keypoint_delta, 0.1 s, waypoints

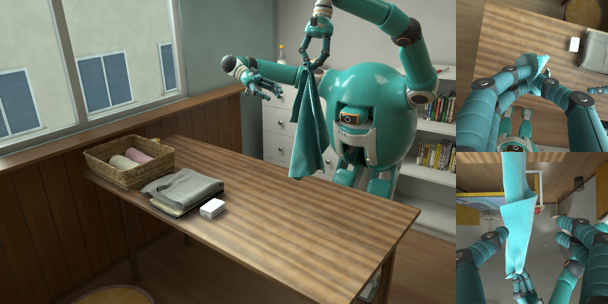R 149 378 1383, 68 44 -59, 65 2 76, 60, tips 0 -39 145, 12 38 147, -12 38 147. L 258 236 1216, -25 93 -28, -84 -6 55, 0, tips 0 9 145, 12 -8 147, -12 -7 147. Base. Camera 1557, -2 40 92, 100 6 0

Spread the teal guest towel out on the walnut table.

R507495503508488499507485499t500500500i500501500m500500500 L501500500501501503497498498t500487494i500511496m500510496 B500500500
